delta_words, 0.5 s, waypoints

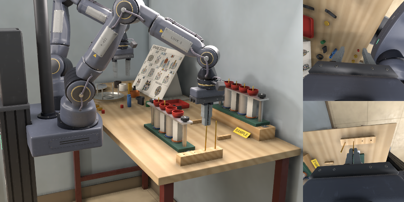R 188 409 1249, 0 100 0, -91 0 -42, 2. L -139 342 1758, 0 100 0, -77 0 -64, 57. Base. Camera 549, 0 26 97, 100 0 0

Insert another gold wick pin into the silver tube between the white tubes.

R left 7 up 97 away 12 close 2 L right 0 B500500500
